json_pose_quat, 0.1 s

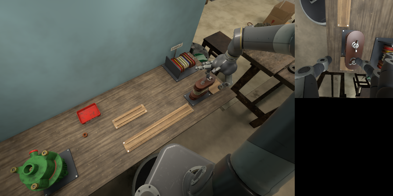R 610 86 206, 0 0 -100, 48 88 0, 71, tips 0 -49 176, 30 122 160, 0 45 178, -30 124 158. Base. Head 29 60. Camera -2 189 846, 44 24 -87, 49 -87 0
{"arm": {"position": [0.610, 0.086, 0.206], "rotation": [0.002, -0.247, -0.969, -0.001], "gripper": 0.071, "thumb": [0.000, -0.049, 0.176], "index": [0.030, 0.122, 0.160], "middle": [0.000, 0.045, 0.178], "ring": [-0.030, 0.124, 0.158]}, "base": [0.000, 0.000, 0.000], "head": [0.507, 1.049]}

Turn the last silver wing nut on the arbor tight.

{"arm": {"position": [0.627, 0.075, 0.206], "rotation": [0.001, -0.249, -0.968, 0.000], "gripper": 0.076, "index": [0.030, 0.126, 0.156], "middle": [0.000, 0.050, 0.178], "ring": [-0.030, 0.125, 0.157]}}
